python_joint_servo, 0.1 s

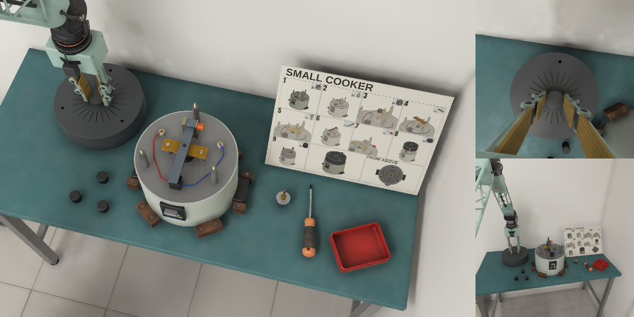R joints 7 53 91 0 36 -7, 880 -107 839, 0 0 -100, 0 -100 0, 46. Torso joints 146. Base. Camera 168 -679 2141, 43 10 -90, 24 -97 0
arm.servo_j([0.124, 0.921, 1.593, -0.007, 0.627, -0.118])
arm.gripper.move(0.046)
torso.move(0.146)
base.move(0.000, 0.000, 0.000)

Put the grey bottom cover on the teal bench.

arm.servo_j([0.124, 0.923, 1.593, -0.007, 0.624, -0.117])
arm.gripper.move(0.061)
